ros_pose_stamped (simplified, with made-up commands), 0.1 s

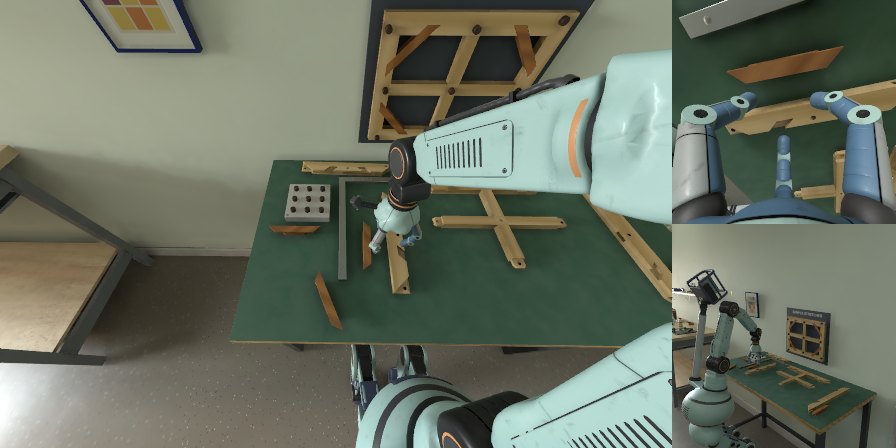R 333 85 68, 0 0 -100, 72 -69 -1, 67, tips 0 -42 146, 36 21 147, -36 21 146. Base. Camera 49 211 560, 55 1 -83, 1 -100 0
pose: {position: {x: 0.3333, y: 0.0848, z: 0.0682}, orientation: {x: -0.921, y: -0.391, z: 0.001, w: 0.002}}
gripper: {position: 0.0671}
thumb: {thumb_x: 0.0000, thumb_y: -0.0417, thumb_z: 0.1463}
index: {index_x: 0.0362, index_y: 0.0206, index_z: 0.1465}
middle: {middle_x: -0.0358, middle_y: 0.0206, middle_z: 0.1463}
base: {forward: 0.0000, left: 0.0000, turn_left: 0.000}

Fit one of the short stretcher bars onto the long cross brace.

pose: {position: {x: 0.3487, y: 0.0669, z: 0.0642}, orientation: {x: -0.969, y: -0.246, z: -0.002, w: -0.003}}
gripper: {position: 0.0674}
thumb: {thumb_x: 0.0000, thumb_y: -0.0424, thumb_z: 0.1462}
index: {index_x: 0.0359, index_y: 0.0208, index_z: 0.1466}
middle: {middle_x: -0.0361, middle_y: 0.0207, middle_z: 0.1463}
base: {forward: -0.0001, left: -0.0001, turn_left: 0.000}
